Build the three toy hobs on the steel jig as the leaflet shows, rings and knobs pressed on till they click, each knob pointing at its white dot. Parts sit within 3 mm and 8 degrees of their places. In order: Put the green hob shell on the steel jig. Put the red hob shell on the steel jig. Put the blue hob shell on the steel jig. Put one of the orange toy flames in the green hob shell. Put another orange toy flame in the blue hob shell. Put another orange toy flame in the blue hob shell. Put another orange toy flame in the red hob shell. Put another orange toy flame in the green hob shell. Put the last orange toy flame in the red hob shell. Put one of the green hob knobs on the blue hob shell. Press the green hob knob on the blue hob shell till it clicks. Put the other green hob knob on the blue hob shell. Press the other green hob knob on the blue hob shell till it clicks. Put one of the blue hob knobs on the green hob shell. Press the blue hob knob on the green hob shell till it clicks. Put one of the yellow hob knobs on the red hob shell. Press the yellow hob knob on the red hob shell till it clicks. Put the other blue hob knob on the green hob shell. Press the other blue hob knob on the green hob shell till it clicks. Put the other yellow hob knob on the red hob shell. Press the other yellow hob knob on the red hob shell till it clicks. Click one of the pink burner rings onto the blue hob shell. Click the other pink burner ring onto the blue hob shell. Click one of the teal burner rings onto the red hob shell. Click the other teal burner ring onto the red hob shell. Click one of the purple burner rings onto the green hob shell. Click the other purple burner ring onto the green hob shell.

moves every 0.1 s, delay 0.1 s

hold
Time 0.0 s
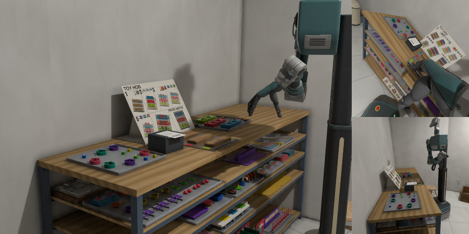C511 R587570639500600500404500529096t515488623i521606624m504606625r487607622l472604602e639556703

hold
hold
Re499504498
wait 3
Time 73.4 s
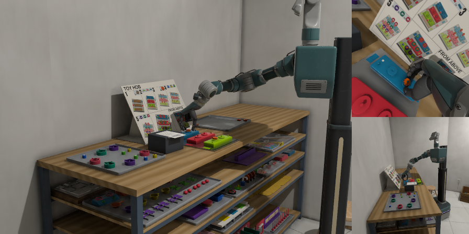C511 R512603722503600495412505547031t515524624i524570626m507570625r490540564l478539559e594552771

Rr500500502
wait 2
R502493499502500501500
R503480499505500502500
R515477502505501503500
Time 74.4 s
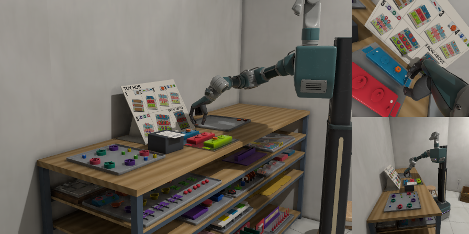C511 R528596727499600500413499550031t515524624i523570626m507570625r490540566l479539560e600549779

R541500531500504499500e540494530
R524500542500503499500e539490528
R504500549500503499500e532488522
R488500552500503500500e523488515
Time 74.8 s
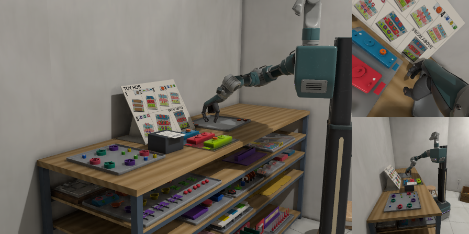C511 R542596743500600500416500554031t515524624i523570626m507570625r490540566l479539560e616547791

R481500552500504500500
R479499551500504500500
R479499551500503500500
R480502549500503500500
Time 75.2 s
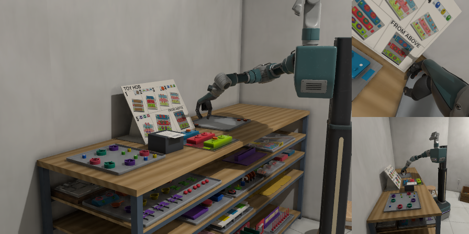C511 R534596765501600500419501558031t515524624i523570626m507570625r490540566l479539560e624543796

R481507547501503501500
R485514537501503501500
R492520521e498504498
R497518508e498503498
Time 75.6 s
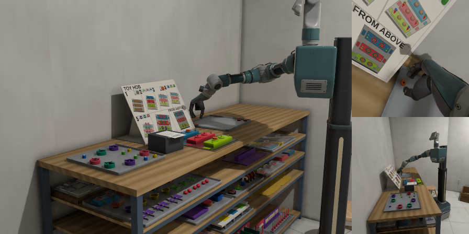C511 R526601783501600500421501562031t515524624i523570626m507570625r490540566l479539560e625542796

R500509502
hold
hold
hold
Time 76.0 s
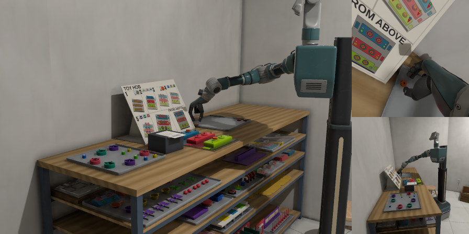C511 R526604785500600500421500562031t515524624i523570626m507570625r490540566l479539560e624543796

R501506498
R501512498
R501514498
R500511498
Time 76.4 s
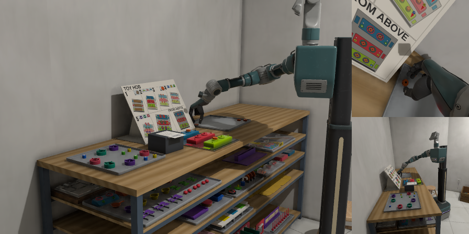C511 R526608785500600500421500562031t515524624i523570626m507570625r490540566l479539560e624544795

R501506498
hold
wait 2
Rt500504501i500494500m500495500
hold
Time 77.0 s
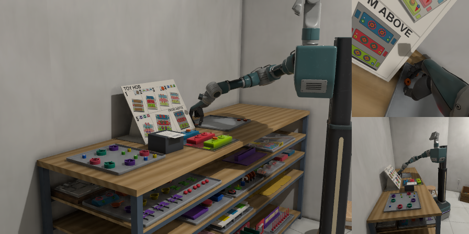C511 R526610784500600500421500562031t515524624i524570626m507570625r490540566l479539560e624546795

Rt500505500i500493500m500494500
Rt500506500i500493500m500494500
Rt500506500i500493500m500494500
Rt500505500i500492500m500494500
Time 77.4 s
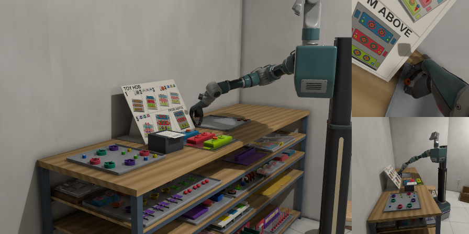C511 R526610785500600500421500562019t515529625i524564626m507563626r490540566l479539560e624546795

Rt500504499i500496499m500498499
Rt501509497i499495498m499498498r500501498l500500498
R501494498t501510497m499498498r500500497
R501482498r500500497l501500497
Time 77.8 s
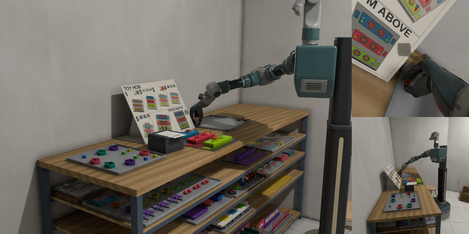C511 R526610785500600500421500562016t515530625i524561626m507561626r490540566l479539559e624546795

R501470494500499500500i499494498m500497499r500500497
R504466484500497500500t500506498i499495498m500498499r500500497l501500497
R508472471500496500500
R512485459500496500500r500501498l500501498e498495501
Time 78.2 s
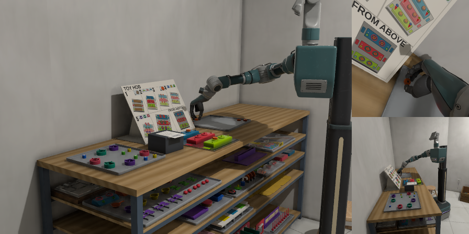C511 R526600782500600500420500560016t515530625i524561626m506561625r490540562l479539556e625542796

R514495451500496500500
R515499448500496500500t501507499i499496499
R516500448500496499500r499501499
R515500449500495499500
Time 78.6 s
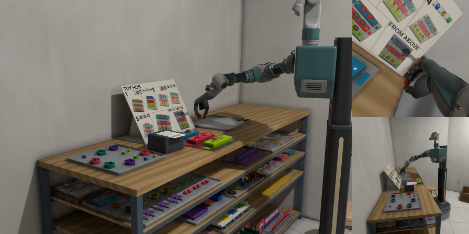C511 R532596763500600500417499556016t514530624i524561626m506560625r490541560l479540554e623542795

R514500449500495500500
R514500448500496500500e482509488
R508499448500496500500e475508483
R495499450500495500500e469508478
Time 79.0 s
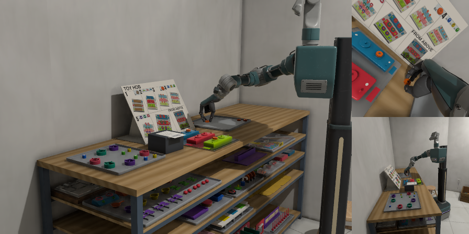C511 R538596741500600500413500550016t515530625i524561626m506561625r490541559l479540554e616547791

R481500455500495499500e466507474
R467500464500496499500e466505471
R458499471500496500500e468501471
R454499476500495500500e470498471
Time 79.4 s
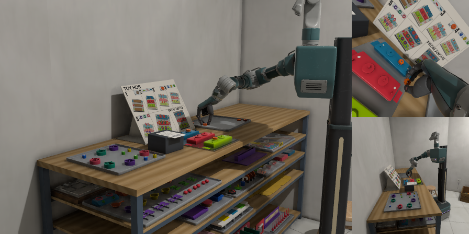C511 R531596722501600501410500544016t515530625i524561626m506561625r490541559l479540554e602550779

R453500479500495501500t502508498i499495499e473498471
R454501481500496501500i499494498l500501499e475497471
R462505484500497501500t501509497r500501499e480498474
R474509488500498501500l500501499
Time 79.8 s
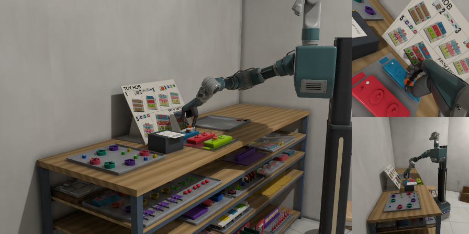C511 R511597713501600501408501538016t515530625i524561626m506560625r490541559l479540554e589549766

R486510493r500501499l500500499
R495506498t501508498
R499502500t501506499i499495499
Rr500500501l501500501
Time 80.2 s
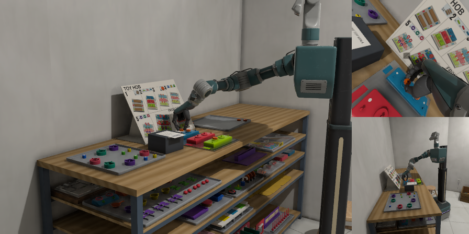C511 R503600710501600501407500536015t515531624i524561626m506561625r490542558l478541553e585549760

Rm500499500r500499501
R501500499
hold
R501500500500499500500
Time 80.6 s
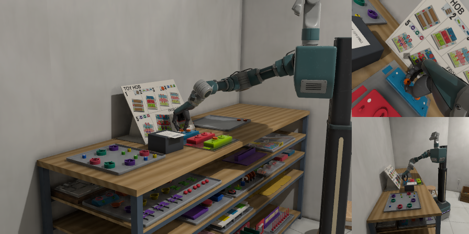C511 R503600710500600500407500536016t515530625i524561626m506561625r490542559l479541553e586549760

R502501500
R502502500500499500500
R501502499
R500502499
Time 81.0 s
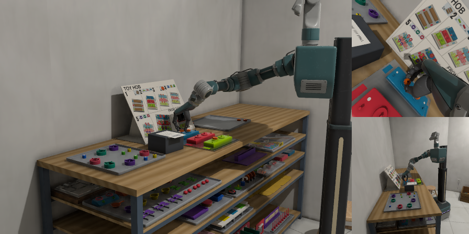C511 R503601710500600500406500535016t515530625i524561626m506561625r490542559l479541554e586550761

R501503499
R501504499
R501505499
R501504499
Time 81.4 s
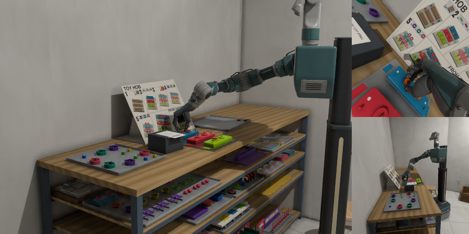C511 R503602710500600500406500535016t515530625i524561626m506561625r490542559l479541554e586550761

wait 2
Rt500505499i499496499
Rt500502500i500499500m500499500
R500499499t500499500i500501500m500501500
Rt500499500i500501500m500502500
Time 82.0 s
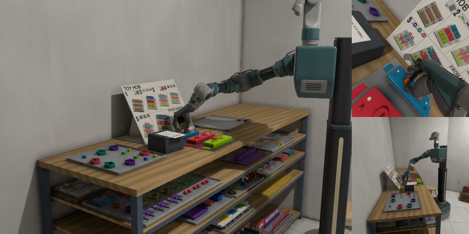C511 R503603710500600500406500535017t515530625i524562626m506561626r490542559l479541554e586551761

Rt500498500i500502500m500503500
Rt500498500i500503500m500503500
Rt500495500i500507500m500506500r500500501l500500501
Ri500507500m500506500r500499503l500498503
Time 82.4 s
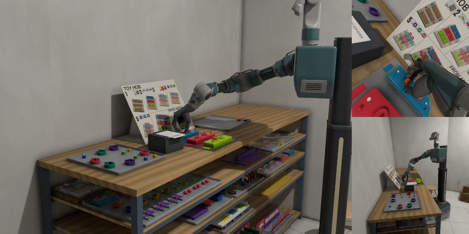C511 R503603710500600500406500535022t514527625i524565626m506564626r490542559l479541554e586551761

Ri500504499r500499505l500499504
Rr500499505l500499504
Rr500499503l501499502
Rr500500502l500500501
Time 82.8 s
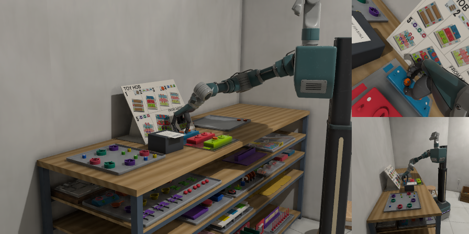C511 R503603710500600500406500535031t514524625i524570625m506570626r490540565l478539558e586551761

R501500499l500500501
Rl500500501
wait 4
R501497499
R501486500500499500500
R503476504
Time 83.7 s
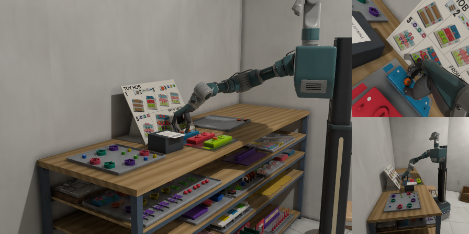C511 R504603710500600500406500535032t514523625i524570625m506570626r490540566l478539559e586551761

R510480521500497500500
R519491538500496500500e524493537
R524499549500495500500e533493543
R524500550500495500500e536494540
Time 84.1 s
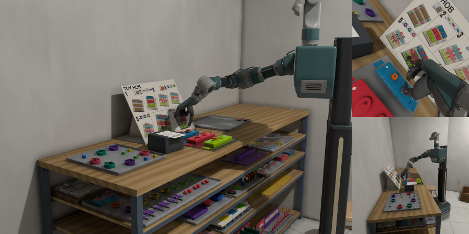C511 R509596722500600500405500531032t514523625i524570625m506570626r490540566l478539559e591548770

R523500549500495500500e538494537
R523500548499495500500e539492534
R524499549500495499500
R524499549500495499500
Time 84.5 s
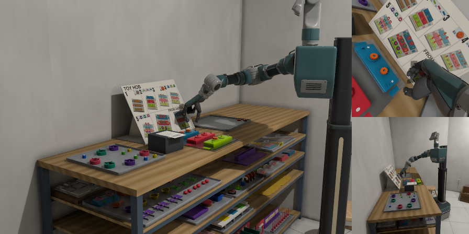C511 R519596744500600500403500523032t514523625i524570625m506570626r490540566l478539559e608544787

R523500549500495500500
R523500549500495500500
R521499550500495500500
R515499551500495500500
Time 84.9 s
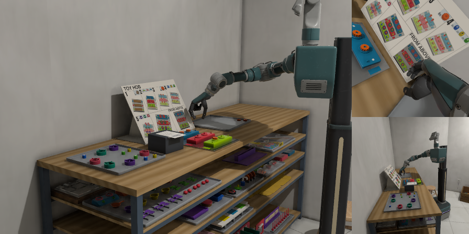C511 R528596765500600500401500516032t514523625i524570625m506570626r490540566l478539559e625540797

R502500551500495500500e516489507
R489501549500495500500
R477505543500495500500
R473511534500496500500
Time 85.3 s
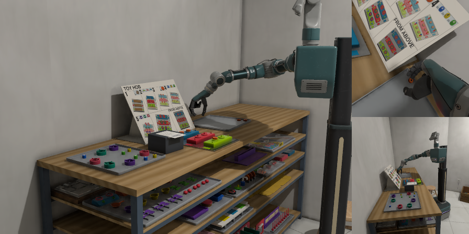C511 R527597787500600500400500508032t514523625i524570625m506570626r490540566l478539559e633536800

R480517521500497500500
R490521509501498500500
R498515502
hold
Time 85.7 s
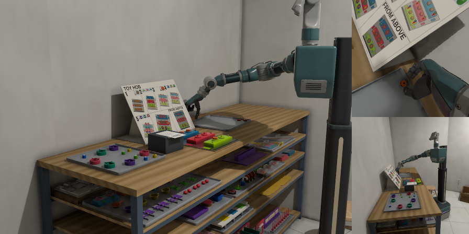C511 R520605796501600500400501504032t514523625i524570625m506570626r490540566l478539559e625540797

hold
R500499498
R499499498500500501500
R495499498500500507500
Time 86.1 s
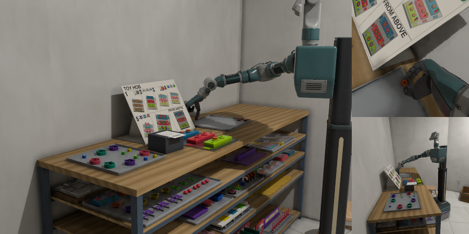C511 R520605796500600500400500504032t514523625i524570625m506570626r490540566l478539559e625540797

R491500498501500512500
R490501499501500515500
R490502499501500515500
R494505498500500509500
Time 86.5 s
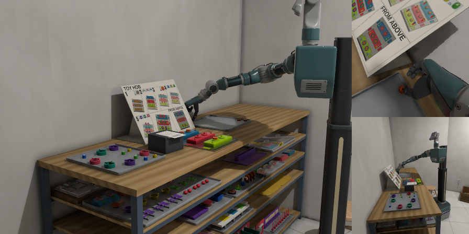C511 R515605796483599501402483504032t514523625i524570625m506570626r490540566l478539559e627543797

R498507498
R501504498500500501500
R505503498
R508502497t501499500
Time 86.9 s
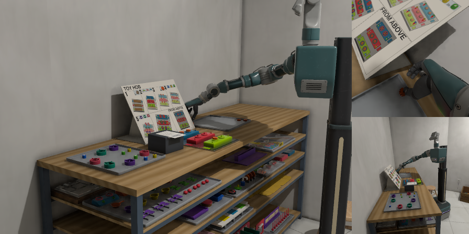C511 R514607795477597501403477504030t514525624i524570625m506570626r490540566l478539559e628545796

R512502496
R514501495
R513501495t501496500e509496504
R510501496t501496500
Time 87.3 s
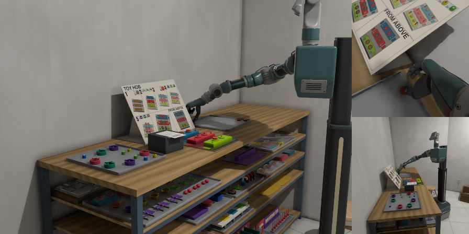C511 R518607795477597501403477504029t515526624i524570625m506570626r490540566l478539559e632545798

R506499497t501495501
R503494498
R502490498500500499500t501496501
R503491499500500494500t500499500
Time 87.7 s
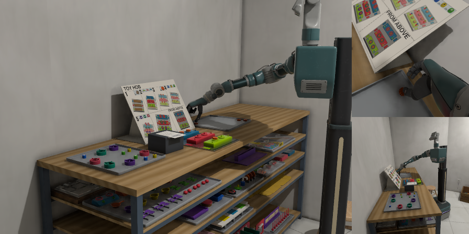C511 R520606794478597501403478504033t516522625i524570625m506570626r490540566l478539559e634543799

R506496500500500488500t499502500
R509500499500500485500
R511501499499500486500
R508500499499500491500
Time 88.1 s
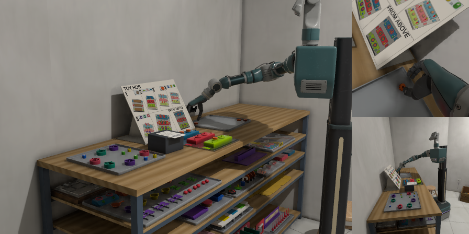C511 R523605794494600501400494504032t515523625i524570625m506570626r490540566l478539559e631541799

hold
hold
hold
R502504497501502500500
R503510496501503500500
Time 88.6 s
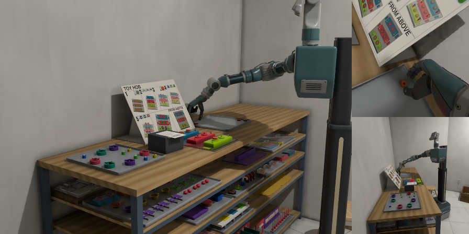C511 R525605794500600500400500504031t515524625i524570625m506570626r490540566l478539559e630540799

R503513497500502500500
R502510499500501500500
R501506499
hold
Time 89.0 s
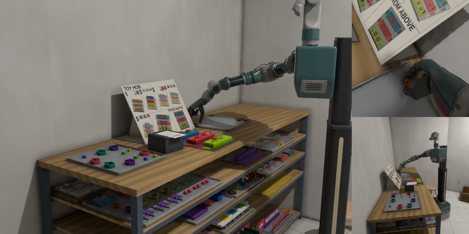C511 R525610794500600500400500507031t515524625i524570625m506570626r490540566l478539559e630542798

hold
Rt500504500i500497500m500497500
Rt500506500i500495500m500495500
Rt500507500m500495500
Rt500507500i500495500m500495500
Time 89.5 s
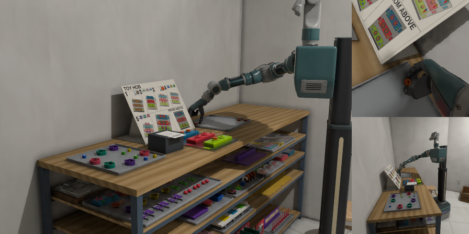C511 R525610794500600500400500507027t515526625i524567625m506567625r490540566l478539559e630542798

Rt500507499i500495500m500495500
Rt500507499i500495500m500495500
Rt500503499i500495500m500499500
Rt501506498i500499499m500498498
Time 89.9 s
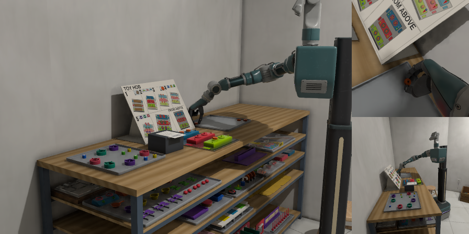C511 R525610794500600500400500507017t515530625i524562626m506562626r490540566l478539559e630542798

Rt501510497i499498499m500496498r500500497l501501498
hold
R501498499i499497499m500497499r500500497l501500497
R501487499i499496499r500500497l500500498
